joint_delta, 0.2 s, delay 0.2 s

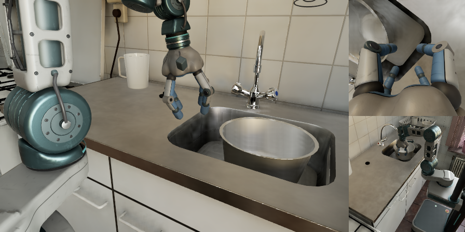R joints -18 27 -3 113 19 60 -102, 540 -64 218, 11 -18 -98, 24 96 -15, 72, tips 0 -46 157, 45 0 158, 0 45 158, -45 0 158. Torso joints 540. Camera 1 -347 431, 79 49 -37, 53 -85 1

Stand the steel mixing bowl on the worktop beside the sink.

R528532537499502422460499t500500500i500500500m500500500r500500500
